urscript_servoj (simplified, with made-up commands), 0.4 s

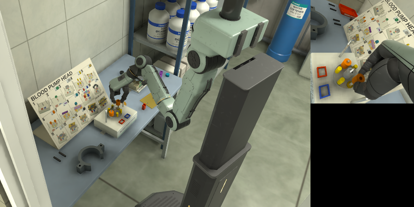R joints 8 5 111 37 -100 -59, 512 72 139, 1 3 -100, 44 90 3, 9, tips 20 36 148, 21 74 150, 9 54 76, -14 52 67. Torso joints 784. Base. Camera -457 806 1257, 50 -54 -68, -66 -75 10
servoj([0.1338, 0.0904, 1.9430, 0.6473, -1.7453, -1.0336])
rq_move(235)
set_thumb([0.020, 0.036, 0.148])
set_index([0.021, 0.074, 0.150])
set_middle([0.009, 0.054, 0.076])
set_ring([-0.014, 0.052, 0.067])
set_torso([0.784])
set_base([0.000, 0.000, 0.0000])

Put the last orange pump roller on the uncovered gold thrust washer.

servoj([0.1337, 0.0839, 1.9352, 0.6452, -1.7337, -1.0430])
rq_move(255)
set_thumb([0.022, 0.048, 0.145])
set_index([0.023, 0.063, 0.147])
set_base([0.000, 0.000, 0.0001])
